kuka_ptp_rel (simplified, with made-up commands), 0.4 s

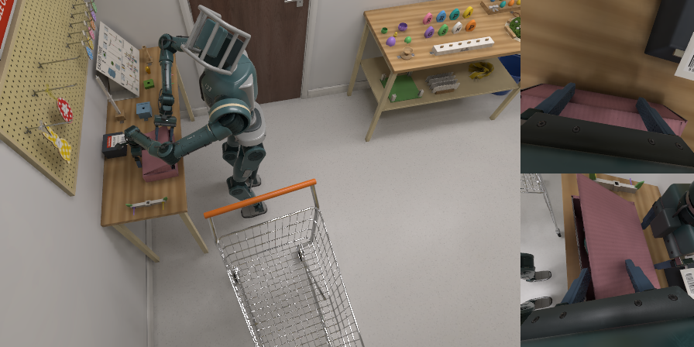R joints 78 36 -113 112 40 -30 3, 425 -9 902, 32 58 -75, 91 2 41, 63. L joints 71 10 -93 60 68 -69 54, 571 52 858, 17 0 -99, 0 -100 0, 110. Torso joints 472. Base. Camera 39 1155 2412, -5 -49 -87, -98 18 -4

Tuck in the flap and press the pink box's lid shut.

R: PTP_REL {A1 8.82, A2 -5.28, A3 -8.59, A4 -6.98, A5 33.81, A6 7.05, A7 -17.42}
R: GRIP(70.1)
L: PTP_REL {A1 -0.01, A2 -0.08, A3 -0.03, A4 -0.04, A5 -0.04, A6 -0.01, A7 0.05}
